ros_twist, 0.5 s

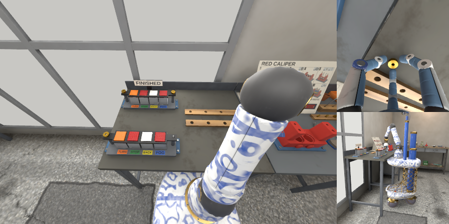R 336 -266 881, -1 0 -100, -10 100 0, 34, tips 0 -24 147, 22 12 147, -22 13 146. Base. Head 0 50. Camera 17 151 1441, 64 0 -77, 0 -100 0

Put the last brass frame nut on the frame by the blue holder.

twist: {linear: {x: 0.001, y: 0.000, z: -0.006}, angular: {x: 0.00, y: 0.00, z: 0.00}}
gripper: {position: 0.007}
thumb: {thumb_x: 0.000, thumb_y: 0.015, thumb_z: 0.000}
index: {index_x: -0.011, index_y: -0.006, index_z: 0.000}
middle: {middle_x: 0.008, middle_y: -0.004, middle_z: 0.000}
cmd_vel: {linear: {x: 0.000, y: 0.000}, angular: {z: 0.000}}
head: {pan: 0.00, tilt: 0.00}
